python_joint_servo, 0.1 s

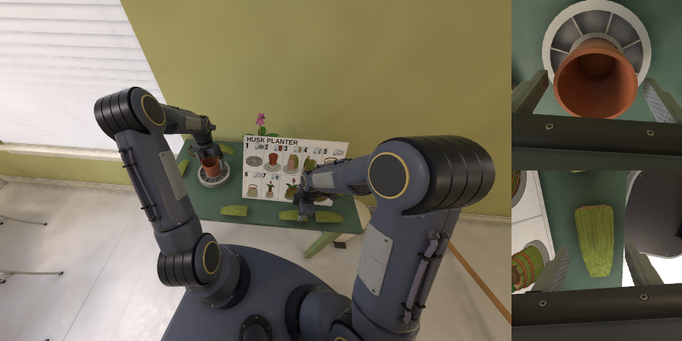R joints -43 46 -22 112 -4 33 103, 385 -39 73, 0 0 -100, -95 -30 0, 63. L joints 20 32 -7 91 -19 50 -14, 462 415 106, 0 0 -100, 0 -100 0, 110. Torso joints 530. Base. Camera 43 28 736, 57 21 -80, 35 -94 0
right.servo_j([-0.758, 0.804, -0.384, 1.963, -0.071, 0.576, 1.794])
right.gripper.move(0.063)
left.servo_j([0.344, 0.552, -0.119, 1.595, -0.338, 0.867, -0.237])
left.gripper.move(0.110)
torso.move(0.530)
base.move(0.000, 0.000, 0.000)

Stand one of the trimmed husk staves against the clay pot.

right.servo_j([-0.732, 0.865, -0.375, 1.964, -0.063, 0.510, 1.786])
left.servo_j([0.327, 0.503, -0.114, 1.579, -0.332, 0.934, -0.241])
